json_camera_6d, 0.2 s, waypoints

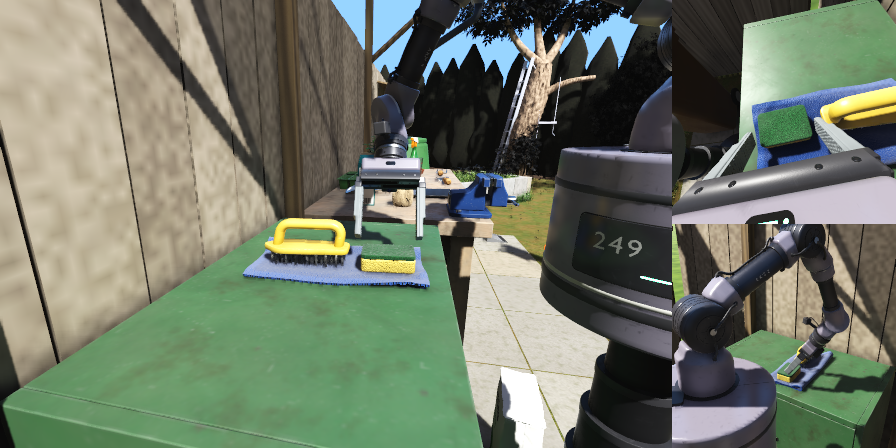R 97 14 635, -8 94 -32, -99 -3 14, 100. Camera 251, -1 -96 -26
{"arm": {"position": [0.097, 0.014, 0.635], "rotation": [-0.122, -0.332, -0.935, -0.989, -0.034, 0.141], "gripper": 0.100}}

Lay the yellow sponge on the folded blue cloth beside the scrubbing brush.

{"arm": {"position": [0.116, -0.103, 0.665], "rotation": [-0.123, -0.339, -0.933, -0.989, -0.037, 0.143], "gripper": 0.110}}
